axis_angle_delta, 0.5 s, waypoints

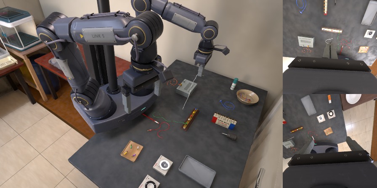R 415 -151 486, 0 0 -100, 0 -100 0, 110. L 336 301 336, 4 2 -100, 29 -96 -1, 2. Base. Camera 723 -421 882, -56 48 -67, 64 77 1

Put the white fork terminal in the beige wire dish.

right position: 0.0 0.1 0.0; rotation: -0.99 0.14 0.09 0.1
left position: 6.9 17.4 0.5; rotation: 0.45 -0.57 0.69 15.8; gripper: 0.0
base: 0.0 0.0 0.0
